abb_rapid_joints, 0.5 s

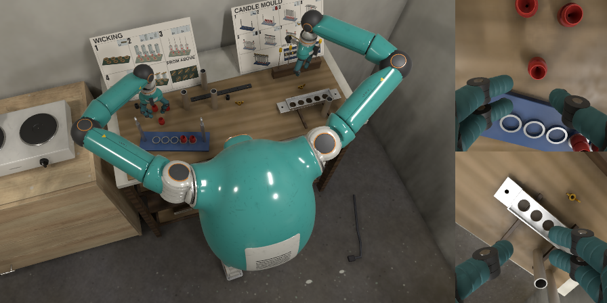R joints 128 90 -101 110 114 -90 89, 411 -319 1108, 2 -1 -100, 69 -72 2, 31, tips 0 -25 145, 12 23 147, -12 23 147. L joints 94 73 -80 103 -82 82 -42, 473 265 963, 0 0 -100, -3 -100 0, 31, tips 0 25 145, 12 -24 146, -12 -24 146. Torso joints 470. Base. Camera -428 188 2193, 46 -11 -88, -27 -96 -2
T_ROB_R: MoveAbsJ [128.0,89.8,-100.6,109.8,114.2,-90.0,88.8], vmax, fine, tool0;
T_ROB_R: g_MoveTo 30.8;
T_ROB_R: Set_thumb [0.0,-24.5,145.3];
T_ROB_R: Set_index [11.5,23.3,147.2];
T_ROB_R: Set_middle [-11.5,23.5,146.9];
T_ROB_L: MoveAbsJ [94.3,73.2,-80.1,102.8,-81.7,82.2,-42.1], vmax, fine, tool0;
T_ROB_L: g_MoveTo 31.1;
T_ROB_L: Set_thumb [0.0,24.7,145.4];
T_ROB_L: Set_index [11.5,-23.5,146.1];
T_ROB_L: Set_middle [-11.5,-23.5,146.1];
Set_torso [470.3];
Set_base [0.0,0.0,0.0];

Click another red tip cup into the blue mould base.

T_ROB_R: MoveAbsJ [129.5,109.2,-97.5,116.7,113.5,-99.8,79.8], vmax, fine, tool0;
T_ROB_R: g_MoveTo 31.3;
T_ROB_R: Set_thumb [0.0,-24.6,145.3];
T_ROB_R: Set_index [11.5,23.5,147.1];
T_ROB_R: Set_middle [-11.5,24.1,146.8];
T_ROB_L: MoveAbsJ [92.7,71.7,-80.7,102.6,-83.4,80.4,-41.2], vmax, fine, tool0;
T_ROB_L: g_MoveTo 31.3;
T_ROB_L: Set_thumb [0.0,24.7,144.9];
T_ROB_L: Set_index [11.5,-23.9,146.2];
T_ROB_L: Set_middle [-11.5,-23.9,146.2];
